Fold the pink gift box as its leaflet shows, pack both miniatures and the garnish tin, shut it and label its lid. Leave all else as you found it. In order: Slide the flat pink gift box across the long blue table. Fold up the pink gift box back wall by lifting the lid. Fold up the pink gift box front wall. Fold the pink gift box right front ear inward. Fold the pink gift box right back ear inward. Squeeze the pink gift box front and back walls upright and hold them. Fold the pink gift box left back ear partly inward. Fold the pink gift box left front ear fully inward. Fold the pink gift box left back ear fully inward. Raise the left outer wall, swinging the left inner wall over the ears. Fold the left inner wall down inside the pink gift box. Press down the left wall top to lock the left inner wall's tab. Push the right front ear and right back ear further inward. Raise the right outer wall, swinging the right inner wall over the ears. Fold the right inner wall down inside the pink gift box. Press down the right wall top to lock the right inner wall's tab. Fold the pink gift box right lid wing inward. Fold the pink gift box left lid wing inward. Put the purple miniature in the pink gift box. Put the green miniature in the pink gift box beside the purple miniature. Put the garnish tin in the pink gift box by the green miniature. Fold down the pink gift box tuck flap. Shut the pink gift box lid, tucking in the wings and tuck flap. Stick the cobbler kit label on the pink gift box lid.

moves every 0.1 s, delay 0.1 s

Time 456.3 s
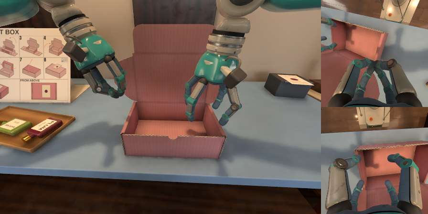C532 R523544318494600499436497577080t500454623i546500623m500547623r453500623e593484290 L471536325543590496452520415000t500507620i508500620m500493620r493500620e393502283 E502531

R479527519 L485494518487490482500
R490521512500500500500e481509501 L492496520486491483500
R497513505e492504500 L492496520486491484500
R500509502 L492496520487492485500
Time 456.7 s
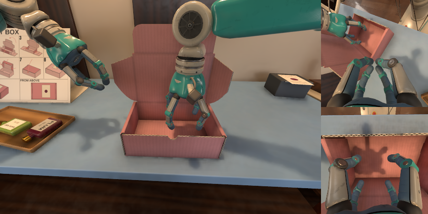C532 R514555325500600499433501575080t500454623i546500623m500547623r453500623e578488292 L462533333568573491472514405011t500512623i512500623m500488623r488500623e388506277 E502531

R501510501 L494496523489493487500
R500510502 L498498527492494490500
R500510502 L503499529495496493500
R500510502 L509499531497498496500
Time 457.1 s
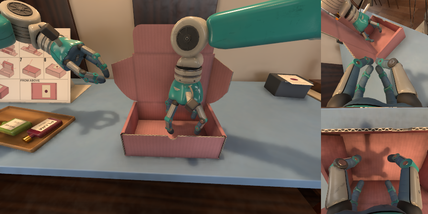C532 R514560327500600500433500575080t500454623i546500623m500547623r453500623e576491292 L460532345583555488485501401011t500512623i512500623m500488623r488500623e397506283 E502531

R501512502 L518500526
R501518502 L529500513500500498500
R500519501 L529499503
R500511499 L517498499
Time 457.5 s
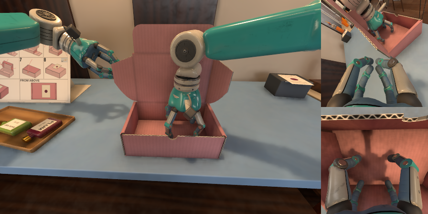C532 R514566328500600500433500575080t500454623i546500623m500547623r453500623e574494291 L468533353585552487485499401011t500512623i512500623m500488623r488500623e408502289 E502531

L505498499500499499500
hold
L500500500500500500500
Rt500499500m500501501 L496499495
